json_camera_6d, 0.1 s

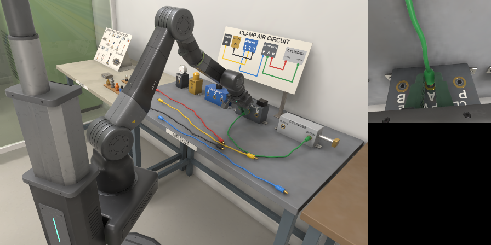R 292 -55 1272, 39 55 74, -67 -38 64, 15. Base. Camera 603, 4 -88 -48
{"arm": {"position": [0.292, -0.055, 1.272], "rotation": [-0.629, 0.744, -0.223, -0.673, -0.378, 0.635], "gripper": 0.015}, "base": [0.000, 0.000, 0.000]}

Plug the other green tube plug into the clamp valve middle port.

{"arm": {"position": [0.298, -0.059, 1.278], "rotation": [-0.627, 0.746, -0.222, -0.674, -0.378, 0.634], "gripper": 0.000}, "base": [0.000, 0.000, 0.000]}
